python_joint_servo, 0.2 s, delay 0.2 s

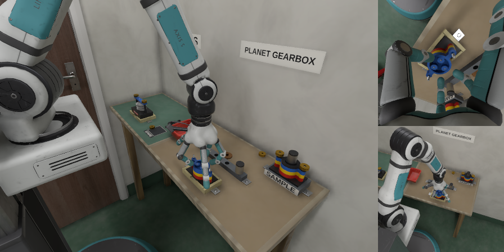R joints 20 26 129 0 24 -8, 430 -137 71, 0 0 -100, 98 -22 0, 54, tips 0 -34 136, 112 -37 129, 21 28 136, -21 28 137, -113 -37 129. Torso joints 706. Base. Camera 106 -549 511, 49 72 -50, 82 -57 -2
arm.servo_j([0.355, 0.451, 2.260, -0.001, 0.427, -0.136])
arm.gripper.move(0.054)
arm.move_thumb(0.000, -0.034, 0.136)
arm.move_index(0.112, -0.037, 0.129)
arm.move_middle(0.021, 0.028, 0.136)
arm.move_ring(-0.021, 0.028, 0.137)
arm.move_little(-0.113, -0.037, 0.129)
torso.move(0.706)
base.move(0.000, 0.000, 0.000)

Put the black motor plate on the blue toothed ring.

arm.servo_j([0.175, 0.442, 2.254, -0.008, 0.445, 0.349])
arm.gripper.move(0.046)
arm.move_thumb(0.000, -0.031, 0.133)
arm.move_index(0.112, -0.036, 0.129)
arm.move_middle(0.017, 0.025, 0.132)
arm.move_ring(-0.018, 0.025, 0.132)
arm.move_little(-0.113, -0.036, 0.129)
